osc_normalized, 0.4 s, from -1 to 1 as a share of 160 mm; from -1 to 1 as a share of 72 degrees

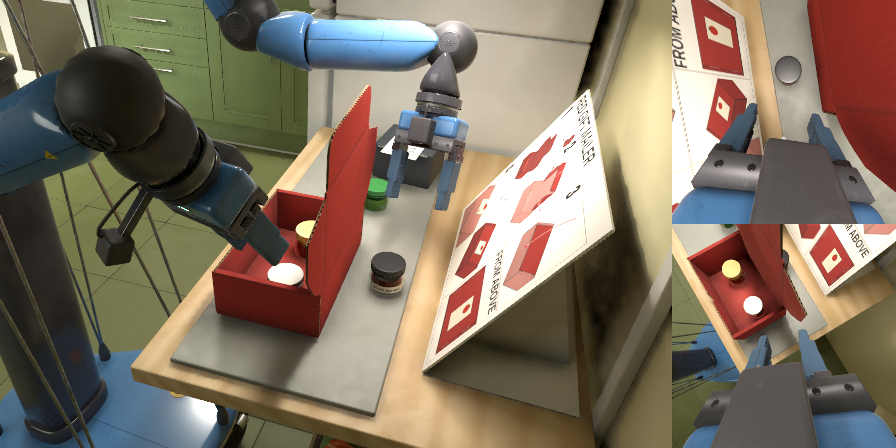R 476 -155 207, 25 49 -83, 95 -30 10, 41. L 589 151 124, -1 -45 -89, -96 26 -12, 74. Base. Camera 703 -573 547, -26 79 -56, 94 34 4

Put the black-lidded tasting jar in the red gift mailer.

[0.179, -0.058, -0.023, 0.057, 0.058, -0.009, 0.12, -0.011, -0.283, -0.195, -0.100, 0.121, 0.015, -0.60, 0.000, 0.000, 0.000]
